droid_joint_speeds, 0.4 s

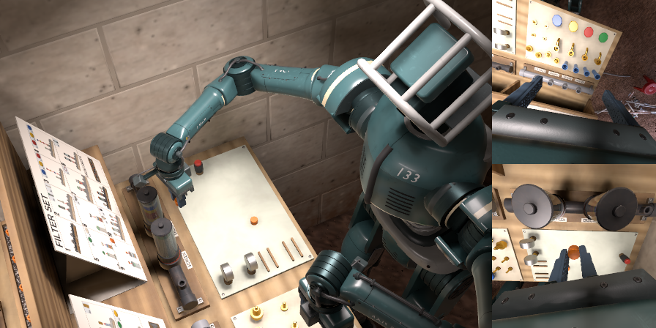R joints 62 59 -64 91 -104 92 18, 483 -358 213, 0 0 -100, 18 -98 0, 21. L joints 113 50 -94 111 109 -97 62, 406 199 413, 0 0 -100, 0 100 0, 110. Torso joints 488. Base. Camera 721 586 1530, -27 -57 -78, -88 48 -5

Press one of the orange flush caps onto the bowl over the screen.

[0.43, -0.55, -0.09, -0.59, -0.03, 0.24, -0.04, 1.00, 0.00, 0.00, 0.00, 0.00, 0.00, 0.00, 0.00, 0.00, -0.001, 0.000, 0.000, 0.000]
